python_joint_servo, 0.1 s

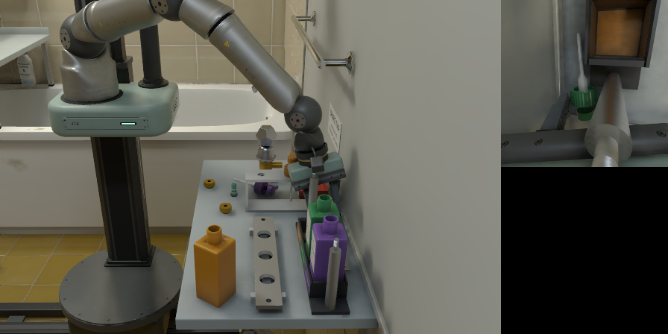R joints -48 65 15 69 -18 32 -119, 419 596 25, 10 26 -96, 11 -96 -25, 44. Torso joints 521. Camera 1324 417 572, -90 1 -44, 1 100 0
arm.servo_j([-0.840, 1.139, 0.262, 1.208, -0.309, 0.553, -2.079])
arm.gripper.move(0.044)
torso.move(0.521)

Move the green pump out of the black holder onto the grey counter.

arm.servo_j([-0.842, 1.140, 0.262, 1.207, -0.309, 0.554, -2.078])
arm.gripper.move(0.029)
